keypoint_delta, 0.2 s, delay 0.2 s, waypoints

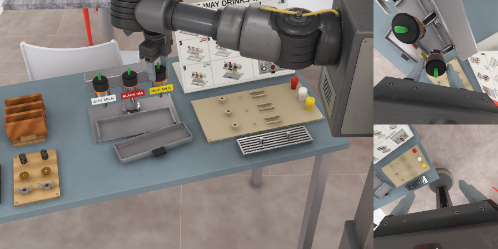R 475 684 1296, 0 100 0, 100 0 0, 110. L -114 938 1284, 1 100 1, 53 -1 85, 54. Base. Camera 1131, -2 67 74, 100 3 0

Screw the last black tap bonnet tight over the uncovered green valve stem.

R500500500 L500500500437500509561500493 B501500500
